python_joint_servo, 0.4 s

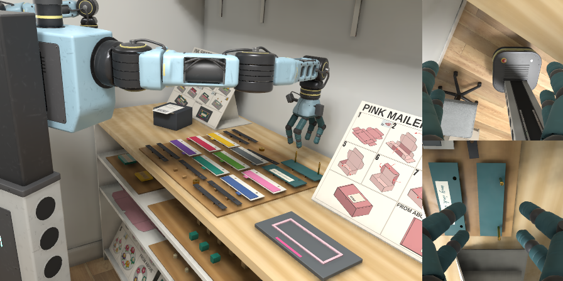R joints 92 70 -99 62 94 -85 22, 489 -550 110, -1 1 -100, 87 -49 -1, 56, tips 19 -36 131, 19 36 131, -19 36 131, -19 -36 131. L joints 109 60 -93 116 -76 98 -33, 416 222 237, 0 0 -100, 0 -100 0, 112, tips 19 66 131, 19 -66 131, -19 -66 131, -19 66 131. Torso joints 671. Base. Camera -656 -808 538, 83 42 -36, 46 -89 4
right.servo_j([1.608, 1.215, -1.723, 1.087, 1.644, -1.480, 0.377])
right.gripper.move(0.056)
right.move_thumb(0.019, -0.036, 0.131)
right.move_index(0.019, 0.036, 0.131)
right.move_middle(-0.019, 0.036, 0.131)
right.move_ring(-0.019, -0.036, 0.131)
left.servo_j([1.899, 1.042, -1.625, 2.017, -1.322, 1.705, -0.583])
left.gripper.move(0.112)
left.move_thumb(0.019, 0.066, 0.131)
left.move_index(0.019, -0.066, 0.131)
left.move_middle(-0.019, -0.066, 0.131)
left.move_ring(-0.019, 0.066, 0.131)
torso.move(0.671)
base.move(0.000, 0.000, 0.000)

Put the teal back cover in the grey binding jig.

right.servo_j([1.573, 1.205, -1.726, 1.064, 1.646, -1.441, 0.387])
right.move_index(0.019, 0.037, 0.131)
right.move_middle(-0.019, 0.037, 0.131)
right.move_ring(-0.019, -0.037, 0.131)
